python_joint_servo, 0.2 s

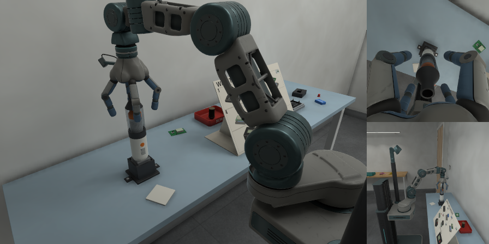R joints -66 48 26 68 -2 86 128, 544 285 1013, 0 0 -100, -31 -95 0, 107, tips 0 -63 157, 63 0 157, 0 63 157, -63 0 157. Torso joints 529. Camera -111 568 1322, 72 -52 -46, -59 -80 -3
arm.servo_j([-1.144, 0.840, 0.457, 1.189, -0.034, 1.496, 2.227])
arm.gripper.move(0.107)
arm.move_thumb(0.000, -0.063, 0.157)
arm.move_index(0.063, 0.000, 0.157)
arm.move_middle(0.000, 0.063, 0.157)
arm.move_ring(-0.063, 0.000, 0.157)
torso.move(0.529)

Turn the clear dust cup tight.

arm.servo_j([-1.147, 0.832, 0.477, 1.069, 0.041, 1.598, 2.164])
arm.gripper.move(0.110)
arm.move_thumb(0.000, -0.064, 0.157)
arm.move_index(0.064, 0.000, 0.157)
arm.move_middle(0.000, 0.065, 0.157)
arm.move_ring(-0.065, 0.000, 0.157)
torso.move(0.531)
